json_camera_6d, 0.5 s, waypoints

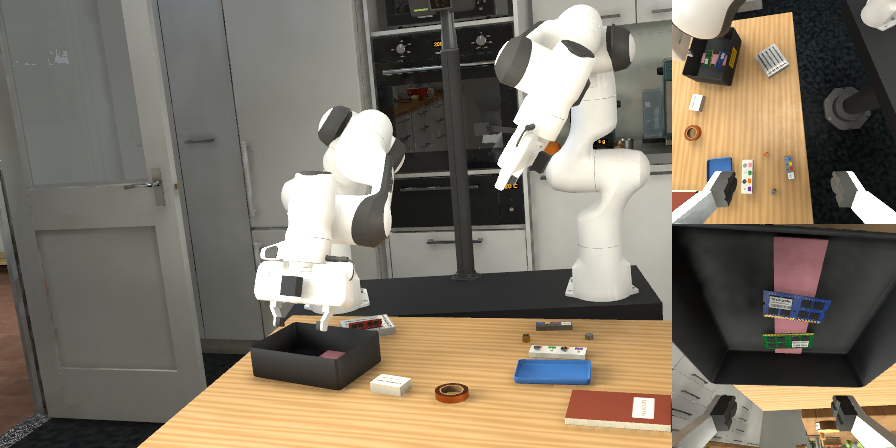R -66 182 1526, -10 99 -12, 86 2 -52, 80. L 337 -85 1621, -40 86 32, 41 -15 90, 80. Camera 1440, -10 -97 -20
{"right": {"position": [-0.066, 0.182, 1.526], "rotation": [0.507, 0.151, 0.849, 0.857, 0.021, -0.515], "gripper": 0.080}, "left": {"position": [0.337, -0.085, 1.621], "rotation": [-0.818, -0.495, 0.294, 0.412, -0.146, 0.900], "gripper": 0.080}}

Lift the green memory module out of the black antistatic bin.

{"right": {"position": [-0.052, 0.263, 1.535], "rotation": [0.472, -0.230, 0.851, 0.875, 0.009, -0.484], "gripper": 0.080}, "left": {"position": [0.337, -0.085, 1.621], "rotation": [-0.818, -0.495, 0.294, 0.412, -0.147, 0.899], "gripper": 0.080}}
